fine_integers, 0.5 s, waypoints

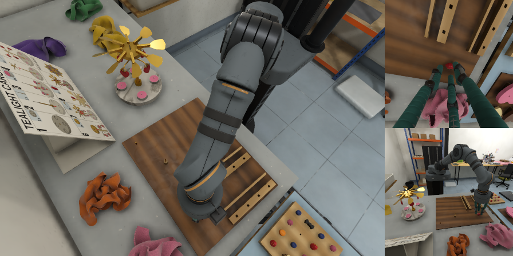R 617 316 55, 1 17 -99, -85 53 8, 32. Base. Camera 708 310 700, -35 -29 -89, -75 66 8
61676,31626,5508,-14729,26684,2208,3236,0,0,0

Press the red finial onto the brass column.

61743,31956,2863,-14967,26564,2220,3233,0,-6,0
